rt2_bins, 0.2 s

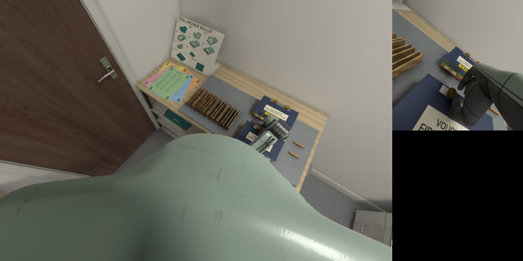R 511 -316 886, -1 0 -100, 90 -44 -1, 13, tips 23 33 128, 23 79 130, 8 52 90, -13 48 80. Base. Camera 88 12 1627, 42 8 -90, 18 -98 0

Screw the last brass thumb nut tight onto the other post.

0 130 136 127 128 128 128 226 128 128 128 128 128 128 128 128 128 128 128 128 128 128 128
